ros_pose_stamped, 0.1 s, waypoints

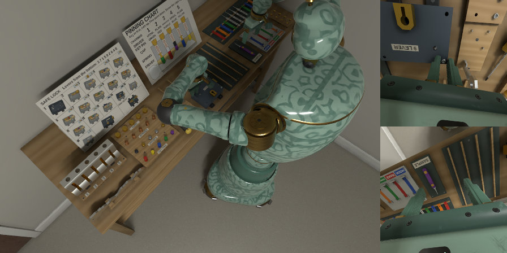R 370 -305 1048, 0 0 -100, 17 99 0, 83. L 427 64 916, 0 0 -100, 18 98 0, 15. Base. Camera 28 653 1950, 25 -37 -89, -78 -63 4
right_pose: {position: {x: 0.3700, y: -0.3054, z: 1.0477}, orientation: {x: -0.086, y: -0.996, z: 0.002, w: 0.001}}
right_gripper: {position: 0.0829}
left_pose: {position: {x: 0.4273, y: 0.0642, z: 0.9160}, orientation: {x: -0.092, y: -0.996, z: 0.000, w: 0.000}}
left_gripper: {position: 0.0153}
base: {forward: 0.0000, left: 0.0000, turn_left: 0.000}

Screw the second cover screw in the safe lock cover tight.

right_pose: {position: {x: 0.3700, y: -0.3055, z: 1.0477}, orientation: {x: -0.086, y: -0.996, z: 0.001, w: 0.001}}
left_pose: {position: {x: 0.4270, y: 0.0636, z: 0.9153}, orientation: {x: 0.171, y: -0.985, z: 0.000, w: 0.001}}
base: {forward: 0.0003, left: 0.0002, turn_left: 0.000}
